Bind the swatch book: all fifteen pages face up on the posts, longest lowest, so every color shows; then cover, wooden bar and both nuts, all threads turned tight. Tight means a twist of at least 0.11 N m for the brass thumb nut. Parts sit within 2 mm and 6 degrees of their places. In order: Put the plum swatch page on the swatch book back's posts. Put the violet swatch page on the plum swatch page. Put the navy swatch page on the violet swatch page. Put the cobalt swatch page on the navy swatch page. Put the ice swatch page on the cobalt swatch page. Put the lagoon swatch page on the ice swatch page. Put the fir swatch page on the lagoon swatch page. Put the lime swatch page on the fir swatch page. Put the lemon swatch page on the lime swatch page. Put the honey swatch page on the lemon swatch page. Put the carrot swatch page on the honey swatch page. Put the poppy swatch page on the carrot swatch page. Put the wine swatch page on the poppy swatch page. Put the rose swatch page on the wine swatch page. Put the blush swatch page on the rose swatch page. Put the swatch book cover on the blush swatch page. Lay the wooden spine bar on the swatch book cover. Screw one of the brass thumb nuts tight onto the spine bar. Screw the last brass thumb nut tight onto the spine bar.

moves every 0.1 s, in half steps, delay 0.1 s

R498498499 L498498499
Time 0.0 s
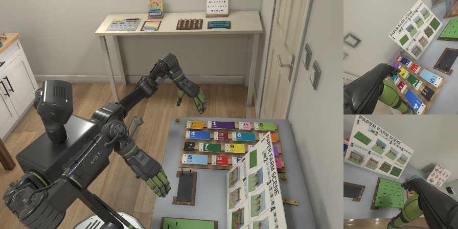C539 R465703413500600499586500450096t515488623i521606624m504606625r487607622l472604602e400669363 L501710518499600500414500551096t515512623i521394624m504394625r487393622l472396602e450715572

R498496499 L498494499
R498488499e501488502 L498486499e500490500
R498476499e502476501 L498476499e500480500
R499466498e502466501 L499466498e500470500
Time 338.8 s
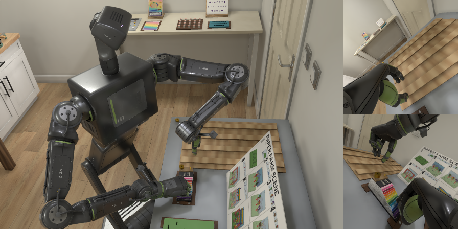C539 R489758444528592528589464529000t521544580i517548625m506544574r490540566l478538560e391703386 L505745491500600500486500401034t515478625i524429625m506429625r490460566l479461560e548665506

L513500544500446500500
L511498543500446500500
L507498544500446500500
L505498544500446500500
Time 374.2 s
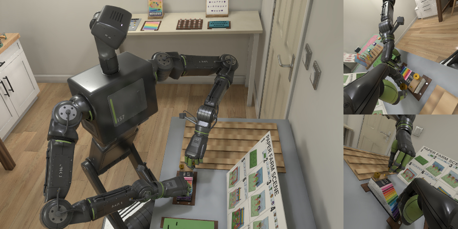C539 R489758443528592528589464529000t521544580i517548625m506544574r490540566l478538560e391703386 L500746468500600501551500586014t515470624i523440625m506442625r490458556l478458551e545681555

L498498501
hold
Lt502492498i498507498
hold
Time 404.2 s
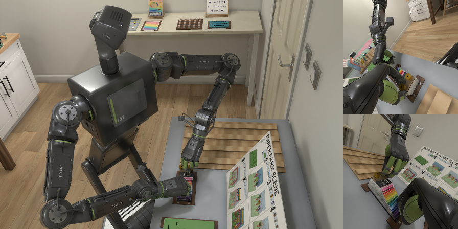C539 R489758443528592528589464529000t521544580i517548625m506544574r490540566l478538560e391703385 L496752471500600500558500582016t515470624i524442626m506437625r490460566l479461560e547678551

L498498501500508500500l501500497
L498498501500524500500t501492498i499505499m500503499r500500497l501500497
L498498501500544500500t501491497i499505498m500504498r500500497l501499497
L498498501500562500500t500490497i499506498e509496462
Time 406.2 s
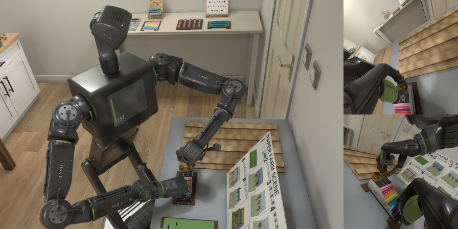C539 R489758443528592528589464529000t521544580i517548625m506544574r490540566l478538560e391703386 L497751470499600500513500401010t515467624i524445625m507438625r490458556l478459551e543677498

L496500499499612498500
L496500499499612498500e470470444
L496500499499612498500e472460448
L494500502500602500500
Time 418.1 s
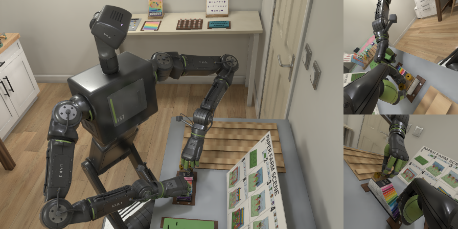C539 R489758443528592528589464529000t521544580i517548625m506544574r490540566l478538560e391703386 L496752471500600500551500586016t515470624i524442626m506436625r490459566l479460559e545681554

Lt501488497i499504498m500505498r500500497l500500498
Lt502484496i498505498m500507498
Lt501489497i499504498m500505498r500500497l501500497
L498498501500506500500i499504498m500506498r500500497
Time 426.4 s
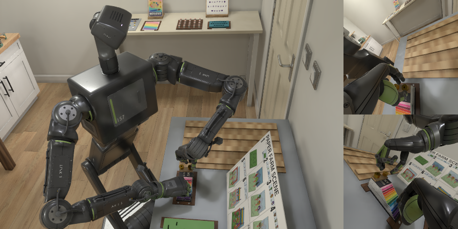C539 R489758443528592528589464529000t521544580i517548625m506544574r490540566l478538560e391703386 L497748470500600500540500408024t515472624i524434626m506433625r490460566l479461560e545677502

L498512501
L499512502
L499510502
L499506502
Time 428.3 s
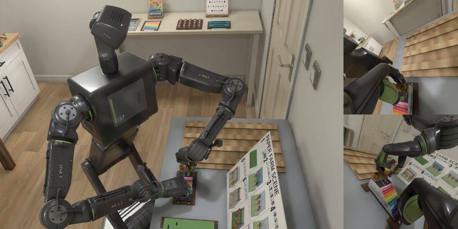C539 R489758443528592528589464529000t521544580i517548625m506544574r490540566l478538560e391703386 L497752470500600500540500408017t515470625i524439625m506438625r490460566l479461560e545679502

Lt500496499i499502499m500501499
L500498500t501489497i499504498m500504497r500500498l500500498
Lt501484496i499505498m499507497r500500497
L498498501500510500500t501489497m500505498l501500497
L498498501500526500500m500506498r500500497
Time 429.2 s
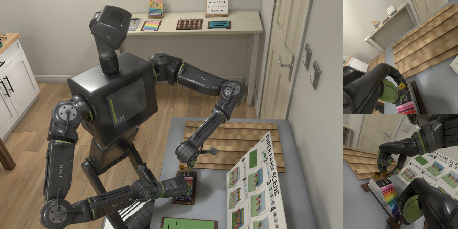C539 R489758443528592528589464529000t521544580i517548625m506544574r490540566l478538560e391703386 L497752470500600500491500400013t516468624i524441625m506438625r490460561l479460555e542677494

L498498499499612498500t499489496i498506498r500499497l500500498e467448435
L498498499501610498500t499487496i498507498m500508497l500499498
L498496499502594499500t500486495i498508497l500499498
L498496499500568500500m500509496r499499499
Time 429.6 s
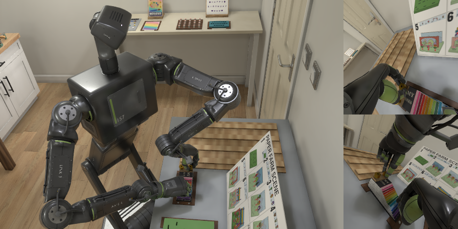C539 R489758443528592528589464529000t521544580i517548625m506544574r490540566l478538560e391703386 L497752470500600500421500439013t516467624i523441625m506438625r490459558l479460553e535669482

L498498501500538500500l500499499
L498498501500514500500t500488496i499506498m499508497r500499499l500499499
Lt500486496i499507498m499509497r500499499
Lt500487496i499506498m500508497
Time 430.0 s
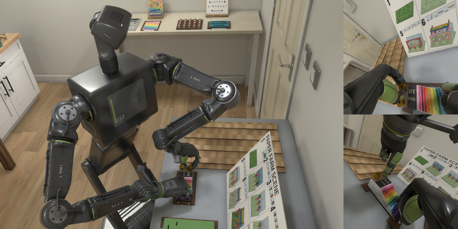C539 R489758443528592528589464529000t521544580i517548625m506544574r490540566l478538560e391703386 L497752470500600501408500460012t515467624i523441625m506438625r490458556l478458551e534667479

Lt500486496i499507498r500499499
L498498501498494501500t500493498i499503499m500505498
L501498502498482501500t500500499i499500500m499500500r500501500
L501498502500462500500t500502500i500498500m499498500r500501501
L499498502500436500500t501503500i500497500m500497500
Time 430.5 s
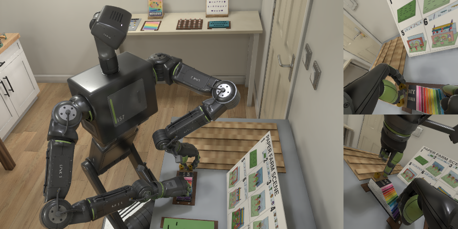C539 R489758443528592528589464529000t521544580i517548625m506544574r490540566l478538560e391703386 L497752470500600500411500455014t515468624i523441625m506437625r490458556l478458551e534667480

L499498502500416500500
L501500504500406500500t500501500
L501498504498402501500
L499498504499400502500m500501500e527512546
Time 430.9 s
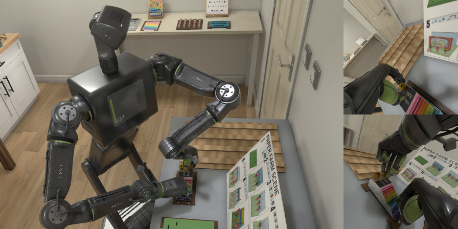C539 R489758443528592528589464528000t521544580i517548625m506544574r490540566l478538560e391703386 L497752470501600500450501413019t516470624i523438625m506434626r490459557l478458551e537672485

L499498504499402502500
L499500504498410501500
L499500504500430500500
L499498504500452500500
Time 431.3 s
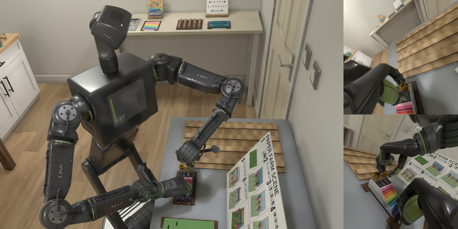C539 R489758443528592528589464529000t521544580i517548625m506544574r490540566l478538560e391703386 L497752470500600500521500402019t515470624i523437625m506435625r490459557l478458551e543675496

L499498502498474501500i500498500r500500501l500501501
hold
L498498501500498500500
hold
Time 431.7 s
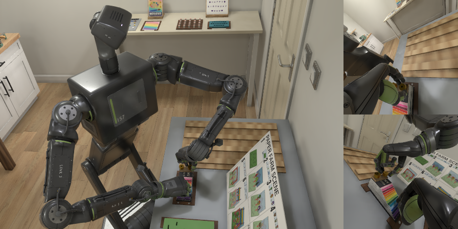C539 R489758443528592528589464529000t521544580i517548625m506544574r490540566l478538560e391703386 L497752470500600500543500410020t515470624i523436625m506435625r490459557l478459552e545676501

hold
Lt500497501i500505500m500505500r500501509l501502508
hold
Lt500496500i500505500m500505500
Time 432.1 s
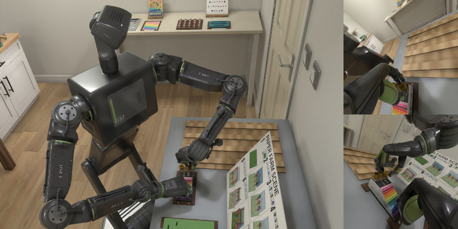C539 R489758443528592528589464529000t521544580i517548625m506544574r490540566l478538560e391703386 L497751470500600500544500410019t515470624i523436625m506436626r490459559l478460554e545676501

Li500501500m500502499
Lt501490497i499504499m500504498r500500498l500499499
Lt501484494i499507497m500507496r500500497l501500497
L501498502500510500500t501482494i499508497m500508496l501500497e496494489
L499498502500526500500i499509497m500509496r500500497l501500497e494490479
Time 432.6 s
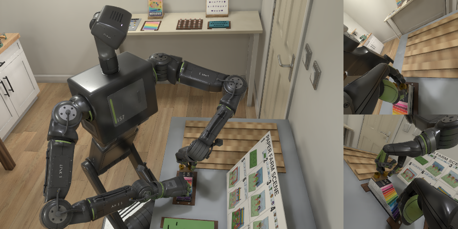C539 R489758443528592528589464529000t521544580i517548625m506544574r490540566l478538560e391703386 L497752470500600500544500410014t516468624i523440626m506439625r490460565l479461559e545676501

L498498501500550500500r500500497
L498498499500576500500r500500497l500500497
L498498499499596498500r500500497e472488442
L498498499499602498500
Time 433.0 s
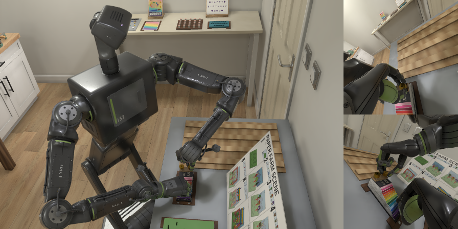C539 R489758443528592528589464529000t521544580i517548625m506544574r490540566l478538560e391703386 L497752470499600500509500400012t516467624i524440625m506439625r490460561l479461555e542674494

L498498499501600498500i498508497r500499497l500499498
L498498499501600498500e474480456
L498498499500588500500
L498498499500564500500r499499498l500499499
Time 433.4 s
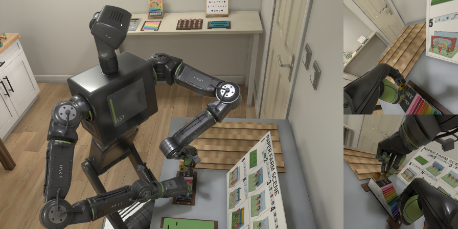C539 R489759443528592528589464529000t521544580i517548625m506544574r490540566l478538560e391703386 L497752470500600500438500422012t516467624i524440625m506439625r491459558l479460553e536671483

L499498498500536500500
L500498500500514500500
Lt499484495r500498499l500499499
hold
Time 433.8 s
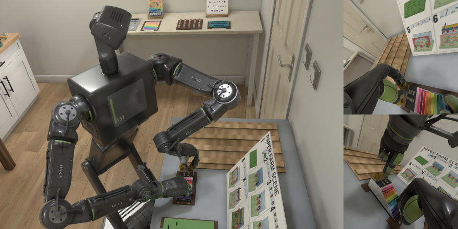C539 R489758443528592528589464529000t521544580i517548625m506544574r490540566l478538560e391703385 L497752470500600501416500445012t517467624i524440625m506439625r490458556l478459552e535669481

hold
Lt499492498i499505499m500505499r500501500
Lt500500499i500501500m500501500l500501501
Lt500502500i500498500m500498500
L499498498t500504500i500496500m500496500
Lm500496499
Li500497500
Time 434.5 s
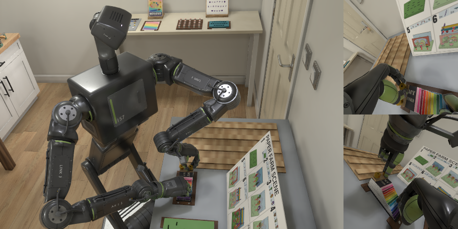C539 R489758443528592528589464529000t521544580i517548625m506544574r490540566l478538560e391703385 L497752470500600501416500445017t517469624i524437626m506436626r490458556l478459551e535668480

hold
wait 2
Lt499501500r500501504l501501502
Lt498501500l501501505
Lr500501507
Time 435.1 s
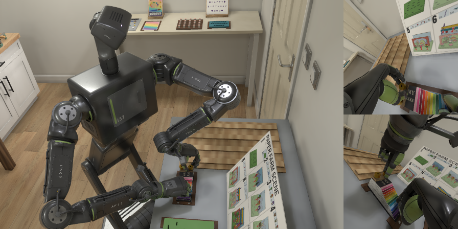C539 R489758443528592528589464529000t521544580i517548625m506544574r490540566l478538560e391703385 L497752470500600501416500445023t517471624i524434626m506434625r490459558l478460553e535668480

Lt499501500
Lt499501500r500501504l500500502
Lr500500502l500500502
Lr500500502
Ll500500502
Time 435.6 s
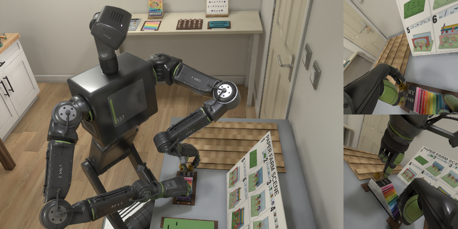C539 R489758443528592528589464529000t521544580i517548625m506544574r490540566l478538560e391703385 L497752470500600501416500445024t515473624i524434626m506434625r490460565l478460558e535668480

Lr500500501
Ll501500501
hold
hold
Ll500501500
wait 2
L499500504498454501500
L500502506498408501500
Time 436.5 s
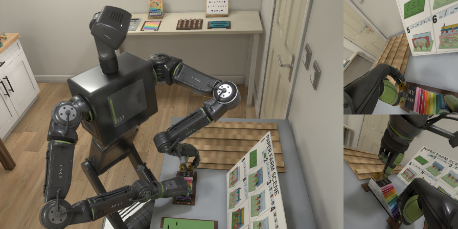C539 R489758443528592528589464529000t521544580i517548625m506544574r490540566l478538560e391703385 L497752470500600501416500445024t515473624i524434626m506434625r490460566l479461559e535668480

L502502506500392500500
L501500502500400500500e525514540
L501500502500438500500
L499500502500478500500
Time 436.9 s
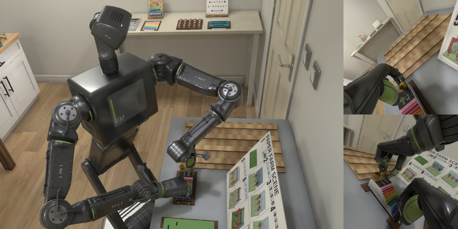C539 R489758443528592528589464529000t521544580i517548625m506544574r490540566l478538560e391703385 L497752470500600500480500402024t515473624i524434626m506434625r490460566l479461559e539673488

hold
hold
hold
R501504502
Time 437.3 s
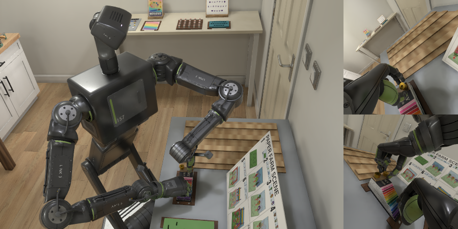C539 R489758443528592528589464529000t521544580i517548625m506544574r490540566l478538560e391703386 L497752470500600501484501401024t515473624i524434626m506434625r490460566l479461559e540674489

R501510502 L501498502
R499512502
R498512501
R499512502
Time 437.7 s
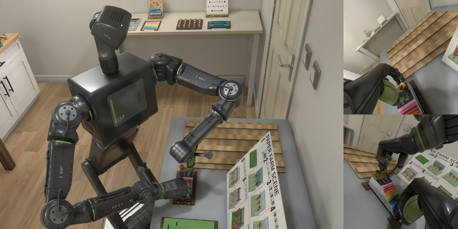C539 R489761443528592528589464529000t521544580i517548625m506544574r490540566l478538560e391704386 L497752470500600500483500401024t515473624i524434626m506434625r490460566l479461559e540674489

R499512502
R499514502
R496518501
R496518501
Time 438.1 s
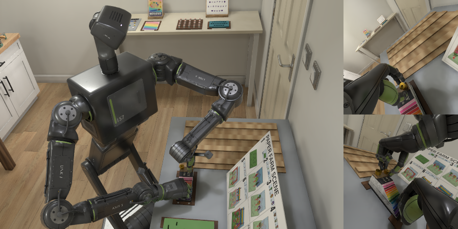C539 R489762443529591528588463528000t521544580i517548624m506544574r490540566l478538560e391704386 L497752470500600500483500401024t515473624i524434626m506434625r490460566l479461559e540674489

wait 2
R496520501
hold
R496520501
hold
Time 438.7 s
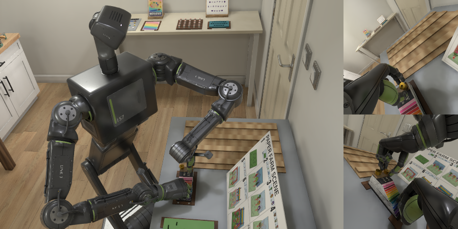C539 R489762443530591529588462528000t521544580i517548625m506544574r490540566l478538560e391704386 L497752470500600500483500401024t515473624i524434626m506434625r490460566l479461559e540674489

hold
hold
hold
hold
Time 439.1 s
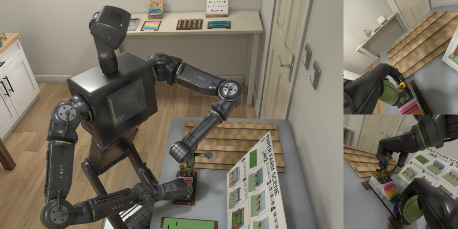C539 R489762443530591529588462528000t521544580i517549625m506544574r490540566l478538560e391704386 L497752470500600500483500401024t515473624i524434626m506434625r490460566l479461559e540674489

hold
Ri500498499
hold
hold
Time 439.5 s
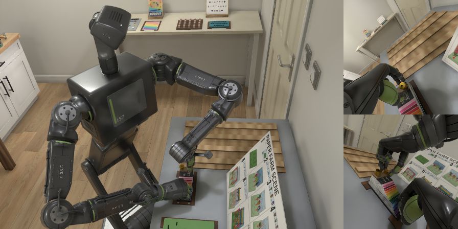C539 R489762443530591529588462528000t521544580i517549625m506544574r490540566l478538560e391704386 L497752470500600500483500401024t515473624i524434626m506434625r490460566l479461559e540674489

Ri500499500
Ri500501500
Ri500499500
Ri501497499
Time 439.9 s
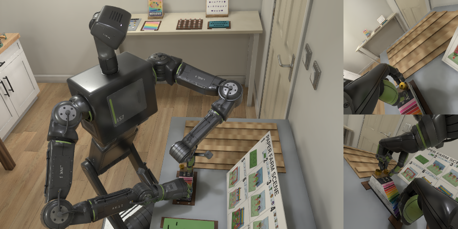C539 R489762443530591529588462528000t521544580i517549625m506544574r490540566l478538560e391704386 L497752470500600500483500401024t515473624i524434626m506434625r490460566l479461559e540674489

Ri500499500 Lt500498500i500503500m500502500
Ri501496499 Lt500495500i500506500m500504500
Ri500496499
Lt500496500i500501499m500504500
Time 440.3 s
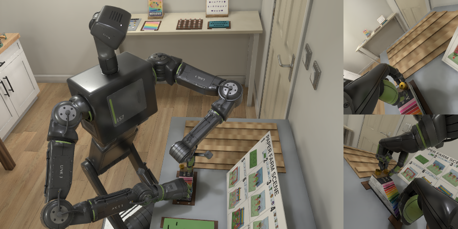C539 R489762443530591529588462528000t521544580i517549625m506544574r490540566l478538560e391704386 L497752470500600500483501401020t515471624i524436626m506436625r490460566l479461559e540674489

Lt500496500m500504500
Ri500498499 Lt500499500i499503499m501500500
Lt501486496i498510498m500505498r500500499l500499499
Ri500498499 Lt502477491i498514496m499510495r500500497l501500497
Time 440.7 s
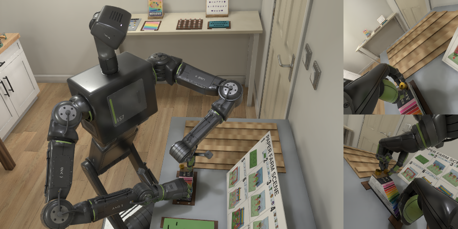C539 R489762444530591529588462528000t521544580i517548624m506544574r490540566l478538560e392704387 L497752470500600500483500401016t515468625i524437625m506438626r490460566l479461559e540674489

Ri500498499 Lt503476491i498514496m499511495l501499497
Ri500498499 L500498500500518500500t503476490i498514495m500511495r500500497
R494520500 L499498502500542500500t502476490i497514495m500512495r500500497l501500498
Ri500498499 L499498502500562500500l500500498
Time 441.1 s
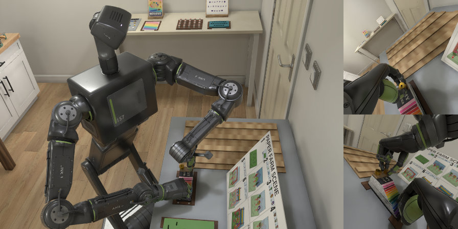C539 R489762444530591529588462528000t521544580i517546624m506544574r490540566l478538560e392705387 L497752470500600500478500402012t516466624i525440625m506439625r490460563l479460556e539673489

L499498502500574500500t501473488i496515494m500512494r500500497l500500498
L500498500499562498500t500477491i497514495m500509496r500500497l500500498
L500498500499542498500t499475489i497516494m500509495l500499498
L502498499500522500500t498472487i497519493m500511494r500499498l500499498
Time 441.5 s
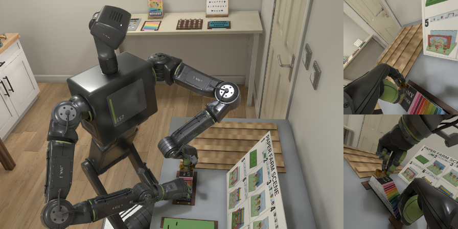C539 R489762444530591529588462528000t521544580i517546624m506544574r490540566l478538560e392705387 L497752471500600500436500423011t519466624i524438626m506441624r490460559l479460554e536672483

Lt498469485i497520492m500513494l500499498
Lr499499498
Lt497469485i496520492r499499499l500499499
Lm499513493
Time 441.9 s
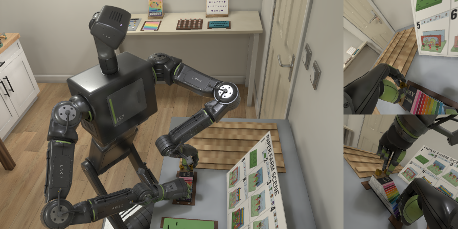C539 R489762444530591529588462528000t521544580i518546624m506544574r490540566l478538560e392704387 L497752471500600500429500430010t519465624i526440626m506441624r490459557l478459552e536671482

Li494517493m499514493r500498499
Ri500499499
Ri500500499
L497498503500506500500
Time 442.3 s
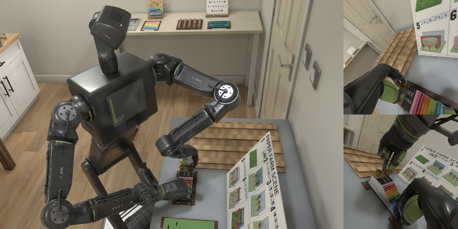C539 R489762444530591529588462528000t521544580i518545624m506544574r490540566l478538560e392704387 L497752470500600500429500429010t517465624i524440625m504440625r490457556l478458551e536671482

L497498505500520500500
L497498505500526500500
Ri500501500 L499498502500518500500t497469486i497518493
L499498502
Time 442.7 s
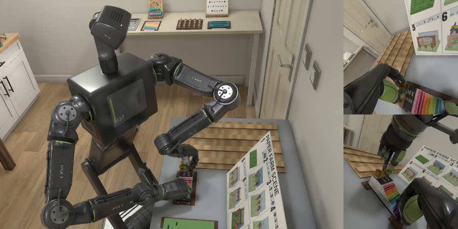C539 R489762444530591529588462528000t521544580i518546624m506544574r490540566l478538560e391705387 L497752470500600500421501438010t518465624i523440626m504441624r490457556l478458551e535670481

Ri500502500
Ri499502500 Lt495470485i497519492
Ri499503500
Ri499503501
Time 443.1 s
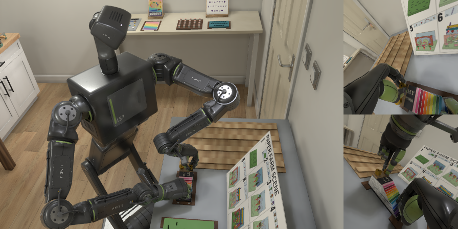C539 R489762444530591529588462528000t521544580i517546624m506544574r490540566l478538560e391704387 L497752470500600500420501440010t518464624i523439626m504441625r490457556l478458551e535670481

Ri499504501
Ri499505501 Lt494471485m502515492
Ri499506501 L501498502500506500500
Ri499506501 L501498502500520500500
Ri499506501 L498498501498528501500t493469485m499514493
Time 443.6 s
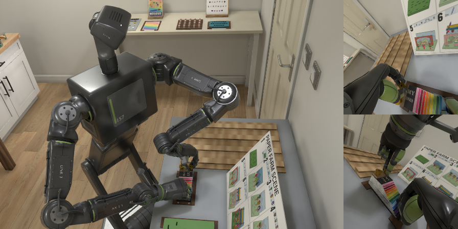C539 R489762443530591529588462528000t521544580i517548624m506544574r490540566l478538560e391704386 L497752471501600501419501441011t518465624i523439626m506440625r490457556l478458551e535670481

Ri499507501
hold
Ri499507501
Ri499507501 Lt493470485m500515492
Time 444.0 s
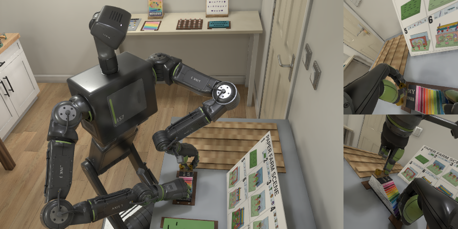C539 R489762443530591529588462528000t521544580i517549625m506544574r490540566l478538560e391704386 L497752471500600500413500451010t517465624i523440626m505440625r490457556l478458551e534669480

Ri499507501
Ri498507501
Ri498508501 Lt492470486i498518493
hold
Lt495483493i499510496m501509496
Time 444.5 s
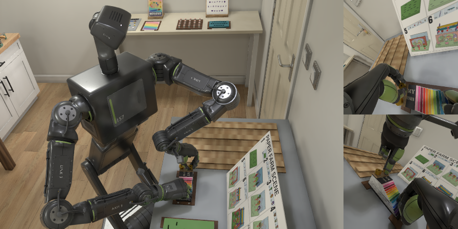C539 R489762443530591529588462528000t521544580i517550625m506544574r490540566l478538560e391704386 L497752470500600500413500451010t516465624i524440625m505439625r490457556l478458551e534669480

Lt500499500i499500500m500501500
L501498502t501502500i499497500m500499500
L501498502500502500500t501504500i499496500m500497500
Lt500506500i499496500m500495500r500501502l500501501
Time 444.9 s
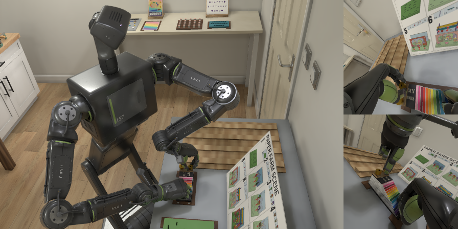C539 R489762443530591529588462528000t521544580i517550625m506544574r490540566l478538560e391704386 L496752470500600500413500452015t517467624i524437626m505437625r490457556l478458551e534669480

Ri499507501 Lt499506500i499496499m501495499r500502504l501502503
Lm501495500r500501503l501502505
Li500499499m501500500r500501506l500501503
Li500501500
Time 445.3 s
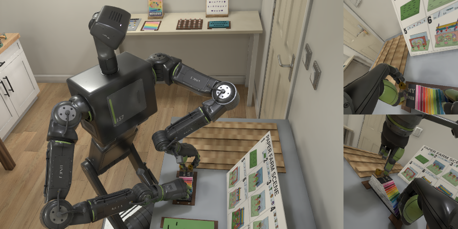C539 R489762443530591529588462528000t521544580i517551625m506544574r490540566l478538560e391704386 L496752470500600500412500452026t516473624i523433625m506431625r490459560l479460555e534669480

Lr500501505l500500502
Lr500500502
Lr500500502
Ll500500502
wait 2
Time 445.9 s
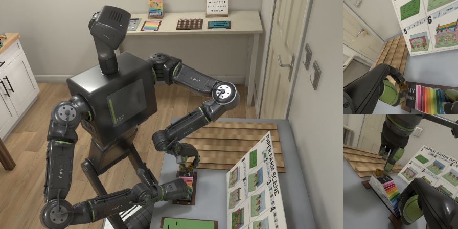C539 R489762443530591529588462528000t521544580i517551625m506544574r490540566l478538560e391704386 L496752470500600500412500452024t516473624i523434625m506433625r490459566l478461558e534669480

L503500503l501500501
hold
hold
hold
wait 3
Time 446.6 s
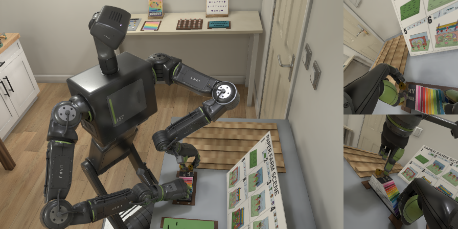C539 R489762443530591529588462528000t521544580i517551625m506544574r490540566l478538560e391704386 L497752470500600500412500452024t516473624i523434625m506433625r490459566l479461559e534669480

hold
hold
Ri499506501
hold
hold
hold
hold
hold
Ri499505501
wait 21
Ri499505501
hold
hold
